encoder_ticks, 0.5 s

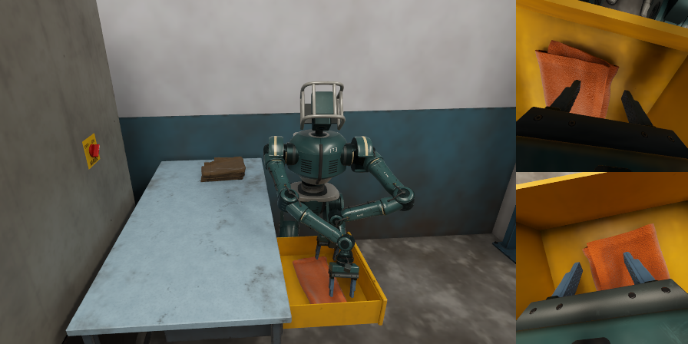R joints 69 -10 -100 45 -125 65 59, 575 58 701, 38 -8 -92, 11 -99 13, 75. L joints 71 25 -108 109 60 -65 -80, 347 26 701, 7 -14 -99, -11 98 -15, 75. Torso joints 328. Base. Camera 1581 -216 1686, -91 -5 -41, -5 100 -1
2833,1938,914,2561,630,2789,2723,75,2857,2328,821,3293,2727,1313,1137,75,328,0,0,2048

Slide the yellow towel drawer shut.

2846,1947,918,2587,634,2805,2730,75,2874,2332,824,3309,2741,1305,1142,75,328,0,0,2048
